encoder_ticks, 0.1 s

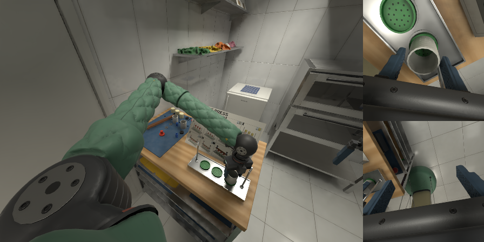R joints 92 53 -81 119 -84 98 -114, 670 -215 1200, 0 0 -100, 0 -100 0, 110. L joints 96 42 -113 129 -99 72 135, 557 102 976, 0 0 -100, 72 -69 0, 62. Torso joints 766. Base. Head 42 34. Camera 130 58 1543, 61 55 -57, 67 -74 -1
3098,2649,1124,3397,1092,3168,755,110,3140,2521,761,3521,917,2872,3582,62,766,0,0,2048,2526,2437

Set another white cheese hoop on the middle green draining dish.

3098,2649,1124,3398,1092,3168,755,110,3150,2526,770,3527,931,2880,3579,62,766,0,0,2048,2526,2437
